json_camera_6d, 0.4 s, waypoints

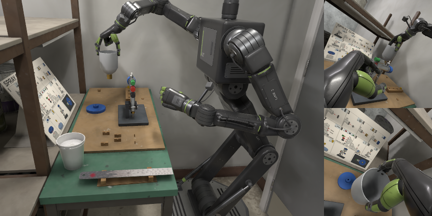R -261 -271 1168, -4 91 41, -100 -6 5, 82, tips 15 0 124, 24 97 126, 6 97 125, -10 43 56, -22 42 51. L 24 -72 1012, -24 -25 94, 89 33 31, 14, tips 16 -26 124, 15 -67 125, 7 -44 73, -10 -40 66, -22 -39 60. Base. Camera 534, 4 -92 -40
{"right": {"position": [-0.261, -0.271, 1.168], "rotation": [-0.071, 0.402, -0.913, -0.997, -0.065, 0.049], "gripper": 0.082, "thumb": [0.015, 0.000, 0.124], "index": [0.024, 0.097, 0.126], "middle": [0.006, 0.097, 0.125], "ring": [-0.010, 0.043, 0.056], "little": [-0.022, 0.042, 0.051]}, "left": {"position": [0.024, -0.072, 1.012], "rotation": [0.390, -0.910, -0.139, 0.890, 0.333, 0.312], "gripper": 0.014, "thumb": [0.016, -0.026, 0.124], "index": [0.015, -0.067, 0.125], "middle": [0.007, -0.044, 0.073], "ring": [-0.010, -0.040, 0.066], "little": [-0.022, -0.039, 0.060]}, "base": [0.000, 0.000, 0.000]}

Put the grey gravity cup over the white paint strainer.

{"right": {"position": [-0.173, -0.311, 1.095], "rotation": [0.384, 0.385, -0.839, -0.922, 0.120, -0.367], "gripper": 0.067, "thumb": [0.016, 0.024, 0.124], "index": [0.023, 0.086, 0.127], "middle": [0.006, 0.085, 0.125], "ring": [-0.010, 0.044, 0.055], "little": [-0.021, 0.041, 0.051]}, "left": {"position": [0.025, -0.072, 1.012], "rotation": [0.391, -0.910, -0.137, 0.889, 0.335, 0.313], "gripper": 0.014, "thumb": [0.015, -0.026, 0.124], "index": [0.015, -0.067, 0.125], "middle": [0.007, -0.044, 0.073], "ring": [-0.010, -0.040, 0.066], "little": [-0.021, -0.039, 0.060]}, "base": [0.000, 0.000, 0.000]}
